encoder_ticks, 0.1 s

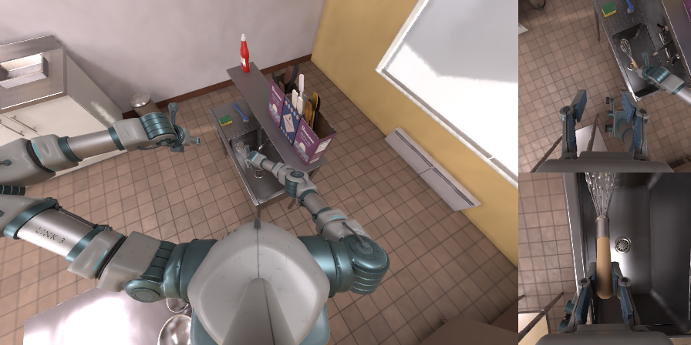R joints 55 -7 -93 31 -122 43 29, 590 40 805, 33 14 -93, 37 -93 0, 21. L joints -34 126 44 129 -90 64 67, 447 255 1265, 44 1 -90, 0 -100 -2, 59. Torso joints 534. Base. Head -2 64. Camera 49 2 1816, 43 -2 -90, -3 -100 0
2679,1971,990,2402,661,2535,2380,21,1665,3479,2547,3514,1028,2775,2810,59,534,0,0,2048,2026,2780

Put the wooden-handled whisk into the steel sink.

2668,1940,1002,2325,683,2507,2328,0,1665,3480,2547,3514,1028,2775,2811,59,534,0,0,2048,2027,2779
